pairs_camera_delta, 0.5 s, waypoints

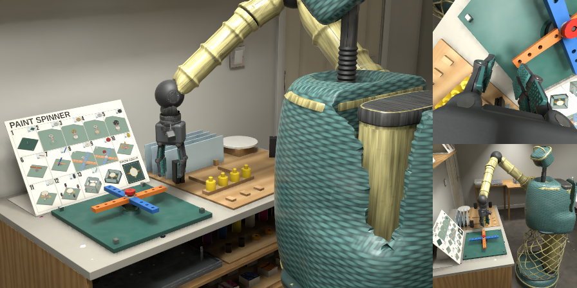R -135 76 1845, 1 96 29, -98 -6 21, 47. Base. Camera 731, -1 -96 -29

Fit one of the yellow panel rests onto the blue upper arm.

position x=+118 y=+1 z=+88 rotation rx=-0.5 ry=+2.7 rz=+0.3 | base forward=+0 left=+0 turn_left=+0.0
